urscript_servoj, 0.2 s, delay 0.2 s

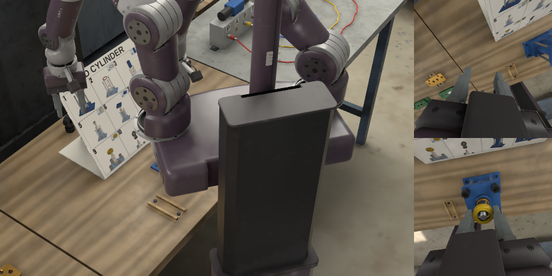R joints -49 45 1 111 0 23 10, 311 105 223, -1 -1 -100, 64 -77 0, 39. L joints 45 2 32 120 1 26 -46, 257 384 303, 0 0 -100, -1 -100 0, 46. Torso joints 881. Base. Camera -1011 384 1321, 71 -20 -67, -27 -96 0
servoj([-0.8630, 0.7808, 0.0199, 1.9425, -0.0004, 0.4069, 0.1743]) # right
rq_move(149) # right
servoj([0.7838, 0.0403, 0.5569, 2.0890, 0.0092, 0.4511, -0.7979]) # left
rq_move(129) # left
set_torso([0.881])
set_base([0.000, 0.000, 0.0000])

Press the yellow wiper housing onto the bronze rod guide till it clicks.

servoj([-0.8626, 0.7990, 0.0303, 1.9356, -0.0008, 0.3819, 0.1744]) # right
rq_move(176) # right
set_base([0.000, 0.000, -0.0002])
